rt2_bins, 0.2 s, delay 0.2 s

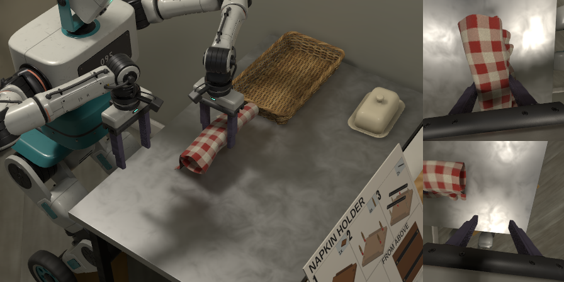R 366 -164 142, 0 0 -100, -5 -100 0, 80. L 463 68 66, 0 0 -100, -100 0 0, 70. Base. Camera 1244 -1046 1355, -42 59 -69, 82 57 -1

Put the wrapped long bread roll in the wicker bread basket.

0 128 128 128 128 128 128 96 131 150 150 128 128 128 120 128 128 128
